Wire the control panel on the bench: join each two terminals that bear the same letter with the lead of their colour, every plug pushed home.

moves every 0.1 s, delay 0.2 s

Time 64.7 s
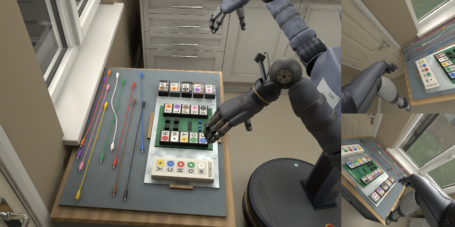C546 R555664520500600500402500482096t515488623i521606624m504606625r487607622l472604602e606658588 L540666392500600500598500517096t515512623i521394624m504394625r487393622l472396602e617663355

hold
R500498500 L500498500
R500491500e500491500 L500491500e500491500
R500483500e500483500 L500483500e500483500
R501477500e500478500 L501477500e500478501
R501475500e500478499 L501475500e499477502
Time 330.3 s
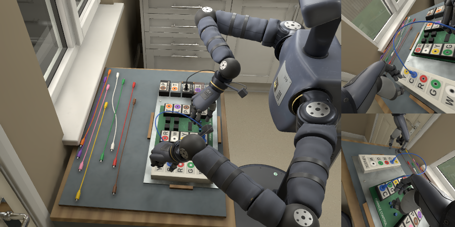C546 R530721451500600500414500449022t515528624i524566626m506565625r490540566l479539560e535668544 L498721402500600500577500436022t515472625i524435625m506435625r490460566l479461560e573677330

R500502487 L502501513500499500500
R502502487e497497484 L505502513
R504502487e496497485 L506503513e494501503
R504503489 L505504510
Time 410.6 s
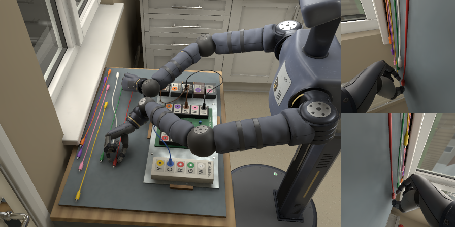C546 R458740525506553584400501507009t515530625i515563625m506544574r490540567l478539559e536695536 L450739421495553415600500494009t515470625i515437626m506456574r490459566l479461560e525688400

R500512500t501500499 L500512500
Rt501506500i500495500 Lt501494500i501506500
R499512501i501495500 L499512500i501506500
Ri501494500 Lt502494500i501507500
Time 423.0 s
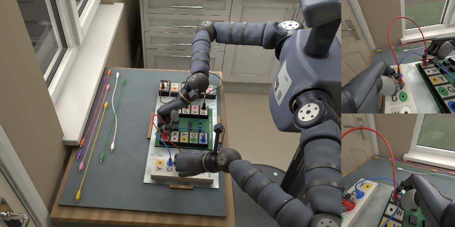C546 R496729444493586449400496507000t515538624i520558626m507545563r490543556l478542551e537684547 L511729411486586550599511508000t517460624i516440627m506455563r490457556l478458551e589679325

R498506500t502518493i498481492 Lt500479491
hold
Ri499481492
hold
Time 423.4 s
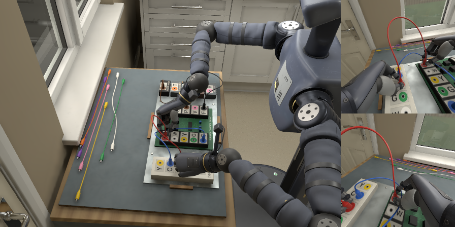C546 R496729444493586449400496507000t514538624i520558626m507545563r490543556l478542551e537684547 L511729411486586550599511508000t517460624i516440627m506455563r490457556l478458551e589679325

hold
hold
hold
hold
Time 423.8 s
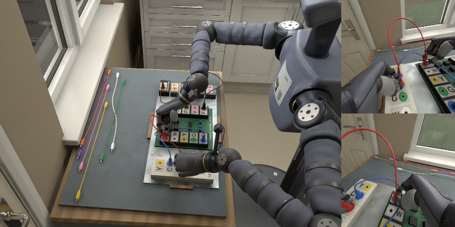C546 R496729444493586449400496507000t514537624i516558626m507545563r490543556l478542551e537684547 L511729411487586550599511508000t517460624i516440627m506455563r490457556l478458551e589679325

hold
hold
hold
hold
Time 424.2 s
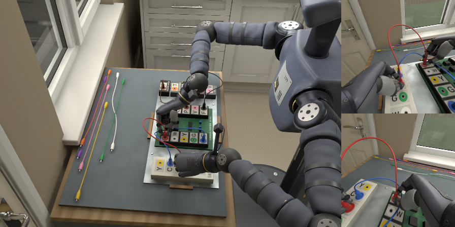C546 R496729444493585449400496507000t514537624i516558626m507545563r490543556l478542551e537684547 L511729411487586550599511508000t517460624i516440627m506455563r490457556l478458551e589679325

hold
R500504500t503517494i503483493m500500501l500499500 L500503500t499487495i502517494
R500502501t502509497i502490496m500498503r500498503l501498502 L500501500t500498499i500503499
R499502500t501498500i499501499m500498508r500496505l502497504 Lt500501500i500499500
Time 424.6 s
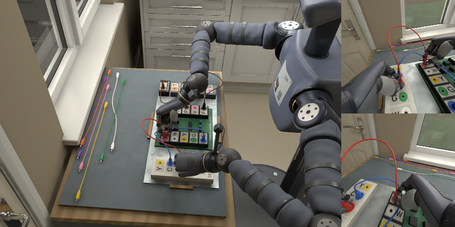C546 R496729444493585449400496507000t514537624i516558626m507545563r490543556l478542551e537684547 L511729411487586550599511508000t517460624i516440627m506455563r490457556l478458551e589679325

R499501500t500493500i498505499m499499510r500498508l501498507 L499501500t500502500i500498500
Rt500493500i498506500r500499506 Lt500503500i500497500
R499500501t500494500i499505500r500500504 L499500500t500506500i500494499m500500502r500501501l500501501
R500499504t501498500i500502500r500500502l501500502 L501499496t499509500i499496499m500499504r500501502l500500503
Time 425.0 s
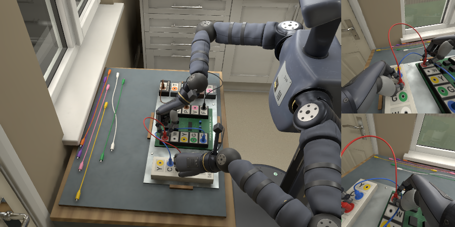C546 R496729444493586449400497507002t515534624i516560625m506543570r490540561l479539555e537684547 L511729411487586550599510508001t517462624i516438627m506455563r490457556l478458551e589679325

R501498509m500500501 L502497492t499505500i499499498m500501506r500502506l501502505
R502497514500499500500r500500501l500500501 L503496487i499502499m500503506r500501504l500501503
R503496516501498501500t500502500 L503496484499502500500m500501506r500503504l501502505
R502495514504495501500t500507499i500495499m500500499r500500499l500500499 L502495486495506501500m500500505r500502504
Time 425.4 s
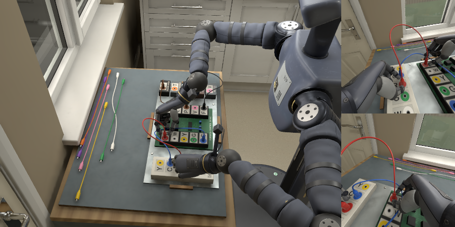C546 R495729446493586449400497508009t515530624i515564625m506544574r490540565l479539559e538684548 L511729409487586550599510508011t516470624i515434626m507455567r490458559l478459554e591678324

R500494510508492501500t501513497i502489497m500500497r500500497l501500497 L499494491492510501500t499500500i500501500m500500502
R499494507510490502500t501514496i502487496 L497494493490513501500m500500502
R499495506511488502500t501507498i501494498m500500497r500500497l501501497e499480502 L496495494489515501500r500499501l500500501
R500494506511488502500t499489503i498510503m500500502r500500502l500500502e499479501 L497494495489515502500r500499501
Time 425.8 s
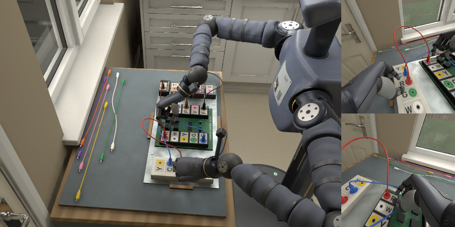C546 R496727452496589454400495500000t516536623i516558624m506543573r490540565l479539558e539680553 L512727404490589545599511500009t515470624i515435626m507457573r490461564l479461559e595673324

R500493505511488502500r500500502l500500503e498479499 L497494495489515502500r500499501
R500494505511488502500t499490502i498510503l500500502e499481498 L497494495489515502500e496502501
R500494505511488502500i498506501m500500501r500500502l500500501 L497494495488515501500r500500501
R500495505511488501500i499505501 L497495495488515501500
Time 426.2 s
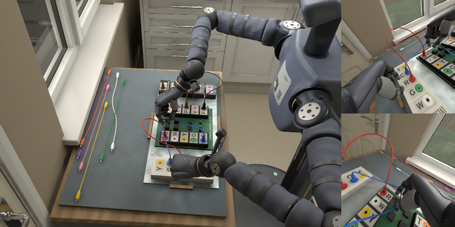C546 R496724455500595469402494481003t516534624i516561625m506543573r490540565l479539558e539672553 L511725401497595531596511476009t515470624i515436626m507457574r490460565l478461560e594673324

R500495506511488501500t500498500r500500501 L496494496489516502500
R500494506511488502500 L497494495489515502500
R500494506510489502500t499497500i499502500 L497494496489514501500
R500496505508491502500 L498496496491512501500
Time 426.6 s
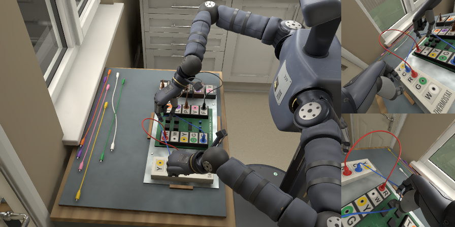C546 R496722457502599485407496463008t516531624i515565626m506544574r490540566l479539559e538665552 L509722398500599515588507453009t515470624i515436626m507457574r490460566l478461560e590676325

R500497504506493501500 L498497498493509501500
R500499503504496500500t499497501i499502500
R499499502t498497501 L500499500499501500500
Rt498497501
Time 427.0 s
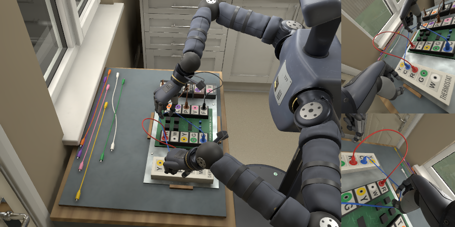C546 R497720459500600498414499449009t516531624i515565626m506544574r490540566l479539559e538660551 L508720395500600501578501437009t515470624i515436626m507457574r490460566l478461560e586677326

Ri499502500
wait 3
Rt498498500 L499500502
hold
L500500501
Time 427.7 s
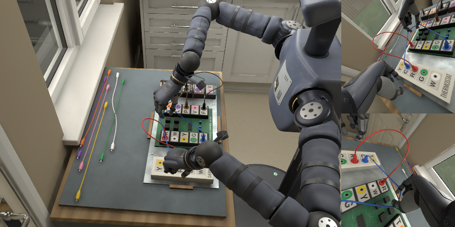C546 R497720460500600500415500448009t516530625i515564625m506544574r490540566l479539559e538660551 L508720395500600500577500437009t515470624i515436626m507457574r490460566l478461560e585678326

Rt498497500
hold
Lt500501501i500498501m499500501
Rt498498501 Lt500510502i500488502m499499511
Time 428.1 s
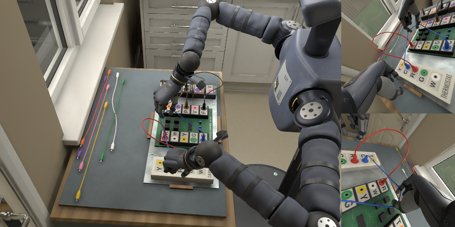C546 R497720460500600500415500448009t515530624i515564625m506544574r490540566l479539559e538660551 L508720395500600500577501437009t515470624i515436626m507457574r490460566l478461560e585678326

Lt500524502i502475501m498488532
Lt500535499i505467498m498460546
Rt498498500i499502501 Lt500531497i505473497m500442536
Li506484497m502455516
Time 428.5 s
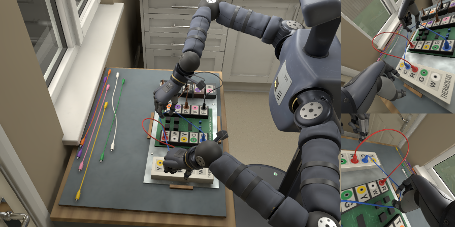C546 R497720460500600500415500448009t515530625i515564625m506544574r490540566l479539559e538660551 L508720395500600500577500437038t515487626i516416628m505451599r490460566l478461560e585678326

Lm502474502
Ri499502500
Li501497499
hold
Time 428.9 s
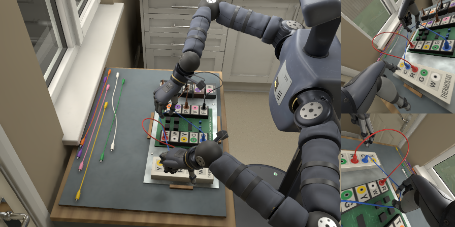C546 R497720460500600500415500448009t515530624i515564626m506544574r490540566l479539559e538660551 L508720395500600500577500437096t515511623i523398625m506396625r490460566l478461560e585678326

hold
Rt500499500i500502500
Rt500490502i500512502m500499510
Rt500475502i502521502m499512532
Rt500466501i505532501m497541547
Rt499463498i507536498m499554538
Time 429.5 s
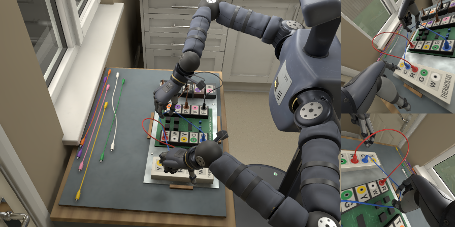C546 R497720460500600500415500448010t516530625i516565626m506543577r490540566l479539559e538660551 L508720395500600500577500437096t515512623i523396625m506394625r490460566l478461560e585678326

Rt499469496i504526498m501542516
Rt497473494i505524495m502523501
Rt499491497i503514495m502513499
Rt500498499i503512496 L500500500
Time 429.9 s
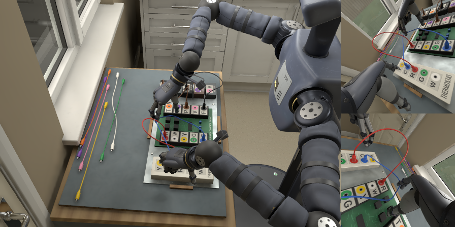C546 R496720460500600500414500448085t516496625i522598627m505593626r490540566l479539559e538660551 L508720395500600500577500437096t515512623i523396625m506394625r490460566l478461560e585678326

Ri502508497
Ri501502499
Ri500499500
Ri499497501
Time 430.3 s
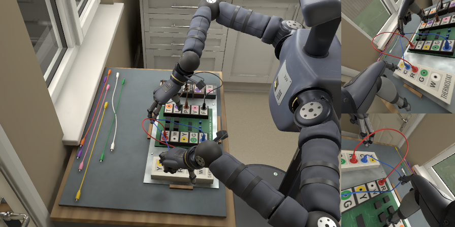C546 R496720460500600500414500448096t515488623i525613621m506606625r490540566l479539559e538660551 L508720395500600500577500437096t515512623i523396625m506394625r490460566l478461560e585678326

Ri499497501
Ri499497501
Ri499497501
Ri499496501
Ri500494502
R500500500i500492503
Ri500492503
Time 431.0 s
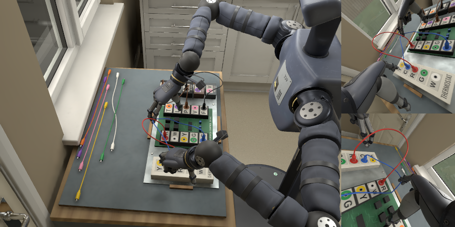C546 R496720460500600500414500448096t515488623i524607623m507606625r490540566l479539559e538660551 L508720395500600500577500437096t515512623i523396625m506394625r490460566l478461560e585678326

hold
Ri500498500
hold
Ri500502499
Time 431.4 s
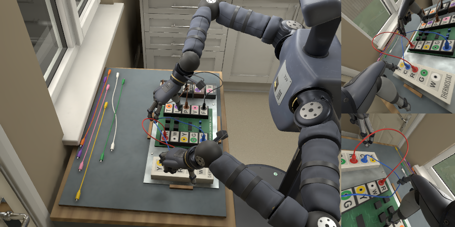C546 R496720460500600500414500448096t515488623i524598627m507606625r490540566l479539559e538660551 L508720395500600500577500437096t515512623i523396625m506394625r490460566l478461560e585678326

Ri499499500
hold
Ri499498501
hold
Ri500499501
Ri501501499
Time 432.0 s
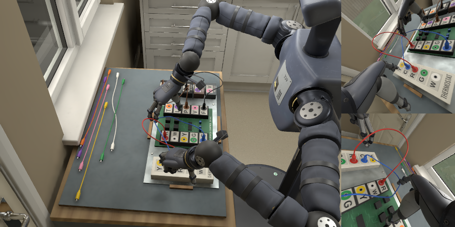C546 R496720460500600500414500448096t515488623i522597626m507606625r490540566l479539559e538660551 L508720395500600500577500437096t515512623i523396625m506394625r490460566l478461560e585678326

Ri501502499
Ri501504498
Ri501508497
Ri501510497
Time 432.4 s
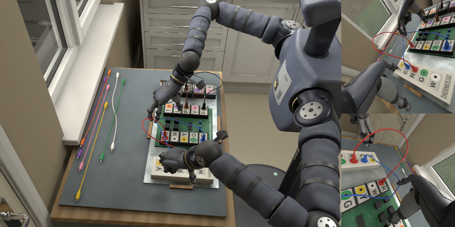C546 R496720460500600500414500448096t515488623i523595627m507606625r490540566l479539559e538660551 L508720395500600500577500437096t515512623i523396625m506394625r490460566l478461560e585678326

Ri501511496
Ri501510496
Ri501509496
Ri501508496
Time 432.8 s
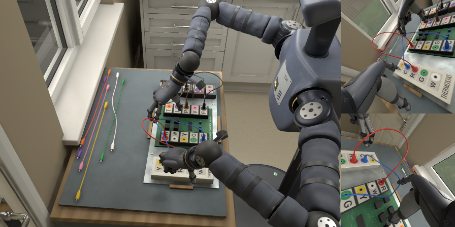C546 R496720460500600500414500448096t515488623i523600626m507606625r490540566l479539559e538660551 L508720395500600500577500437096t515512623i523396625m506394625r490460566l478461560e585678326

hold
Ri500506497
hold
hold
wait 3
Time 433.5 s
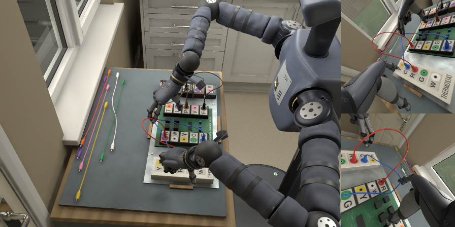C546 R496720460500600500414500448096t515488623i524606624m507606625r490540566l479539559e538660551 L508720395500600500577500437096t515512623i523396625m506394625r490460566l478461560e585678326

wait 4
Ri501504498
Rt500511502i500495501m500495500 Lt500492501i500505501m500505500
Rt500518502i500486501m500488500 Lt500485501i500512501m500512500
Rt500516501m500488500 Lt500486501m500512500
Rt500512500i500492499m500488500 Lt500489500i501506499m500512500
Rt500512500i500491500m500488500 Lt500488500i501507499m500512500
Rt500516500i500488500m500488500 Lt500488500i500509499m500512500
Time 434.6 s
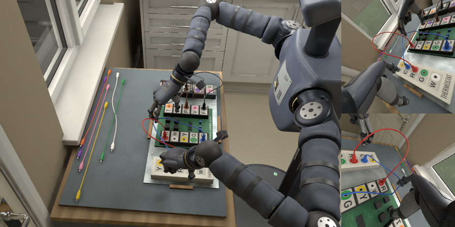C546 R496720460500600500414500448076t515504625i523593626m506595625r490540566l479539559e538660551 L508720395500600500577500437077t515498625i523407627m506405625r490460566l478461560e585678326

Rt500514500i500489500m500488500 Lt500488500i500510500m500512500
Rt500510500i500489500m500488500 Lt500490500i500512500m500512500
Rt500508500i500488500m500488500 Lt500491500i500512500m500512500
Rt500502500i500488500m500488500 Lt500491500i500512500m500511500
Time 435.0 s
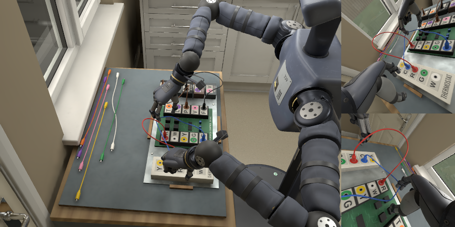C546 R496720460500600500414500448046t515520625i524581626m506581625r490540566l479539559e538660551 L508720395500600500577500437051t515484625i524417625m506420625r490460566l478461560e585678326

Rt500503500i500494500m500495500 Lt500497500i500506500m500505500
Rt500501500i500499500 Lt500496500i500506500m500504500
Rt500506499i500497499m500498499r500500499l500500499 Lt500497499i500502499m500502499r500500499
Rt501511497i499494498m500495498r500500497l501500497 Lt501492498i499504499m500505499r500500498l501499498
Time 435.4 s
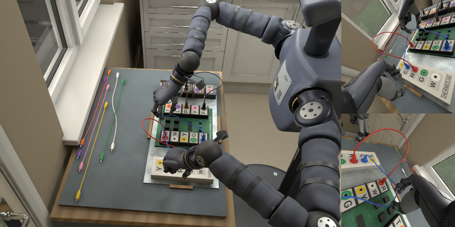C546 R496720460500600500414500448027t515526625i524567626m506567626r490540566l479539559e538660551 L508720395500600500577500437027t515474625i524431626m506433625r490460566l478461560e585678326

R500500500t501512497i499494499m500494498 L500500501t500498500i500501500m500501500r499500500l501500500
R499500497i499496499r500500497l501501497 L500500503t500496499i500503500m500502500r500500499l500500499
R498501494t499492502i501503501m500502501r500500502l500500502 L499500506t500503501i500500501m500498501r500500501l500500501
R497501490500501501500m500503502r500500502 L498501510e490500503
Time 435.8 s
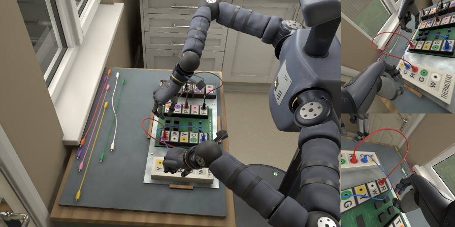C546 R496720460500600500414500448012t516536622i523563624m506563624r490540564l479539557e538660551 L508720396500600500577500437018t515469624i523435625m506437625r490460565l479461559e585678326

R496501487l500500502e495498487 L498502513i500499500e488502503
R496501488r500500501l500500501e496497488 L498501512
R498500494l500500501
L501500501499500500500
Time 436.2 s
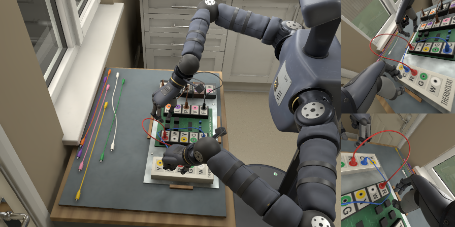C546 R495721456500600500414499449021t515529624i524565625m506565625r490540565l479539559e537660546 L507721400500600500577500437021t515471624i523435626m506435626r490460566l479461560e582679327

hold
L500499501
hold
hold
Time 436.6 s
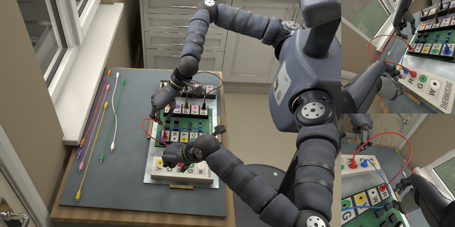C546 R495721454499600500414499449022t515528624i524565625m506565625r490540566l479539560e536660545 L507721401500600499577500437022t515472624i523435625m506435626r490460566l479461560e580679327

R500500499
R499500497 L500500504
R498501493500500499500 L500501507501500500500
R496501490 L499501510
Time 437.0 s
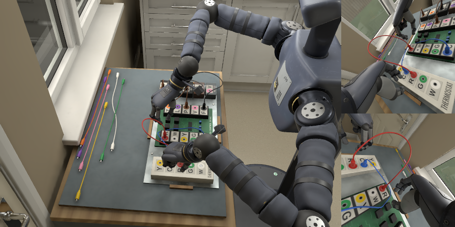C546 R495721454499600500414499449022t515528624i524565625m506565625r490540566l479539560e536660545 L507721401500600499577500437022t515472624i523435625m506435626r490460566l479461560e580679327

R496501487 L499501513
R498501486 L501501514
R502502486 L503502514
R504502486 L505502513
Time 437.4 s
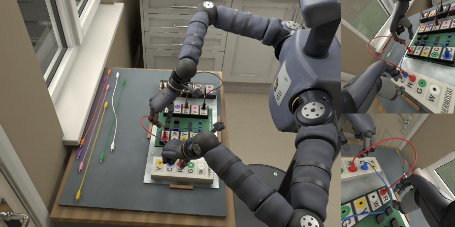C546 R493721450501600500414500449022t515528624i524565625m506565625r490540566l479539560e535661541 L507721405500600500577500437022t515472624i523435625m506435626r490460566l479461560e577681329

R504502487 L506503512
R503504490 L505505509
R502507494 L503507506
R501507498 L501506503
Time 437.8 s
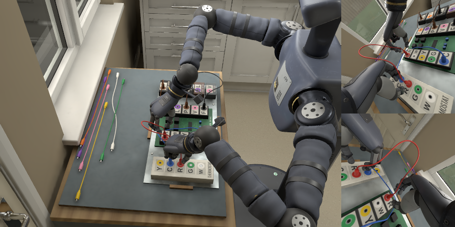C546 R494722444500600500414500449022t515528624i524565625m506565625r490540566l479539560e533661535 L509722411500600500577500437022t515472624i523435625m506435626r490460566l479461560e574683330

R500505500 L501505501
R500503500 L501504500m501500499
hold
Lm501499500
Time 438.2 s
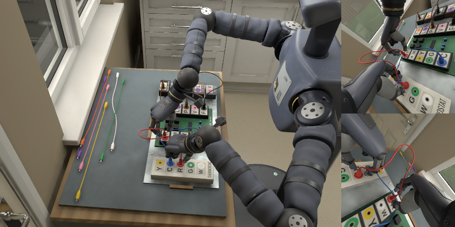C546 R495725443500600500414500449022t515528624i524565625m506565625r490540566l479539560e533663534 L509724413500600501577501437022t515472624i523435625m506435626r490460566l479461560e573684331

hold
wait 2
Rt500504500i500496500m500495500 Lt500495500i500504500m500503500
Rt500505500 Lm500504500
Rt500505500i500495500m500494500 Lt500495500i500505500m500504500
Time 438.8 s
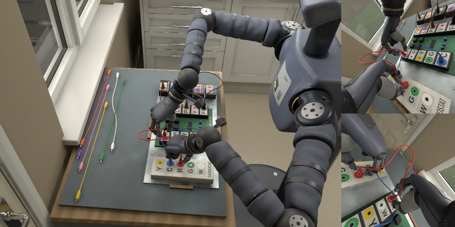C546 R495725442500600500414500449022t515528624i524565625m506565626r490540566l479539560e533663534 L509725413499600501577501437022t515472625i523435625m507435625r490460566l479461560e573684331

Rt500504500i500495500m500494500 L500501500t500495500i500505500m500505500
R500500499t500504500i500495500m500494500 Lt500495500i500505500m500505500
Rt500504500i500495500m500494500 Lt500495500i500505500m500505500
Rt500505500i500495500m500494500 Lt500500499i500505500m500506500
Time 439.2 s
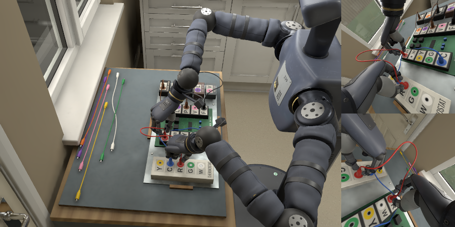C546 R495725442500600500414500449009t515534624i524559625m506557626r490540566l479539560e533663534 L509725413499600501577501437010t515465625i524441625m507439625r490460566l479461560e573684331

Rt500499500i500495500m500494500 Lt500502500i500505500m500505500
Rm500494500 Li500506500m500506500
Rt500507498i499497499m500497498 Li500506499m500506500
Rt501512497i498496498m499497497r500501498l500500498 Li500500499m500506500
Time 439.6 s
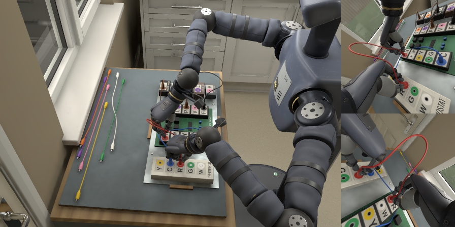C546 R495725442500600500414500449002t515535625i525554626m506550626r490540566l479539560e533663533 L509725413500600500577500437003t515464624i524447626m507446626r490460566l479461560e573684331

Rr500500497l501500497 Lt500496499i499502499m499502499
Rm500499499r500500497 Lt500491498i499504499m499503498r500500499l500500499
Rr500500497l501501497 Lt500489497i499506499m499503497r500500497l501500497
hold
